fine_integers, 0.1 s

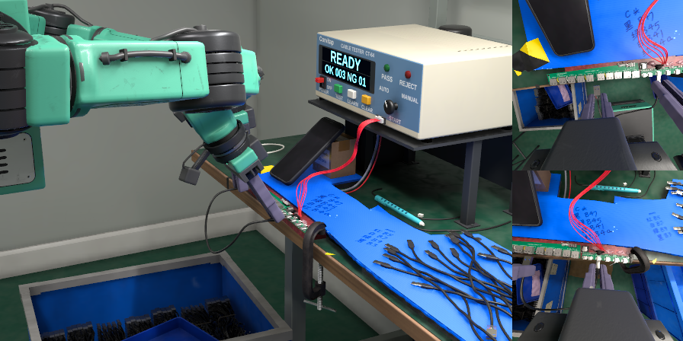R 524 116 11, 52 -2 -86, -3 -100 0, 8. L 518 242 24, 14 -1 -99, -4 -100 0, 11. Camera -1 -948 497, 40 86 -33, 91 -42 -1
52445,11632,1122,30148,-463,8421,789,51820,24185,2352,31270,-547,2228,1119

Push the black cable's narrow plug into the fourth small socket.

52460,11530,1109,30154,-477,8410,0,51821,24191,2353,31268,-549,2229,0
